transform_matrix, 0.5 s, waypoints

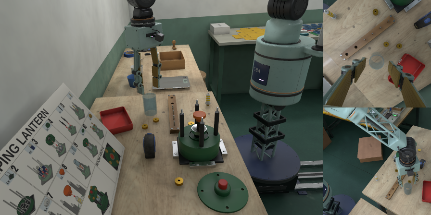R 831 144 137, 1 0 -100, 90 44 1, 74. Base. Camera 1049 998 525, -26 -83 -49, -94 33 -6
matrix: -0.440 0.898 0.009 0.831 0.898 0.440 -0.002 0.144 -0.006 0.007 -1.000 0.137; gripper: 0.074
base: 0.000 0.000 0.000

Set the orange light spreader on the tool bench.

matrix: -0.427 0.904 0.002 0.808 0.904 0.427 -0.003 0.227 -0.003 0.001 -1.000 0.217; gripper: 0.056
